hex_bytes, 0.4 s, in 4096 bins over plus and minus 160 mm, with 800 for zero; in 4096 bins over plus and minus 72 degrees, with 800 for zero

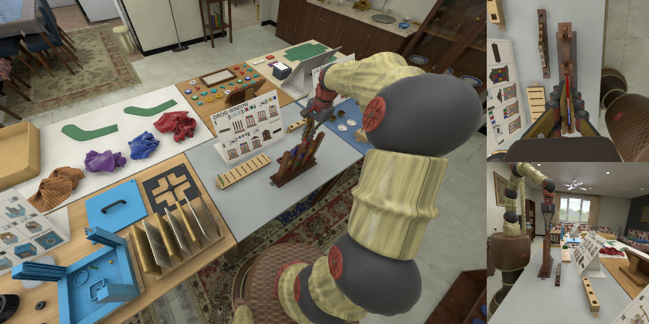R 286 600 563, -1 100 0, 55 0 -84, 3. Base. Camera 878, 0 81 58, 100 0 0

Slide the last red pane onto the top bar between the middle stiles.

80780097A800800800FFF800800800
